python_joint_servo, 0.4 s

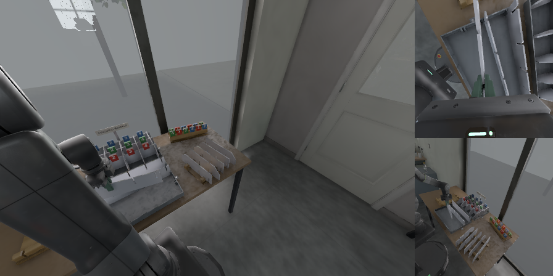R joints -4 19 108 0 53 -57, 415 -41 173, 0 -1 -100, 88 -48 0, 4. Torso joints 448. Base. Head -49 38. Camera -112 -65 702, 52 -59 -62, -75 -66 0
arm.servo_j([-0.073, 0.329, 1.881, -0.009, 0.933, -0.990])
arm.gripper.move(0.004)
torso.move(0.448)
base.move(0.000, 0.000, 0.000)
head.move(-0.849, 0.670)

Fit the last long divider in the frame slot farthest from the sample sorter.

arm.servo_j([0.084, 0.359, 2.009, -0.017, 0.772, -1.373])
arm.gripper.move(0.000)
